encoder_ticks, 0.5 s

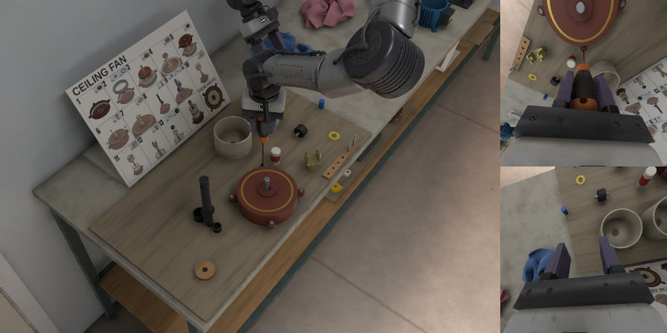R joints -16 -2 -21 104 34 -96 82, 210 4 179, -33 58 -75, 87 50 0, 50. L joints 51 57 -102 112 48 -60 -46, 331 291 202, 0 0 -100, 91 -42 0, 33. Torso joints 670. Base. Camera 615 1105 1105, -19 -60 -78, -96 30 0
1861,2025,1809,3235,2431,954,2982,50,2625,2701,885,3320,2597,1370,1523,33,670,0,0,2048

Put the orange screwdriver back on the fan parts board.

1861,2025,1809,3235,2431,954,2982,50,2623,2703,892,3328,2599,1357,1551,0,670,0,0,2048
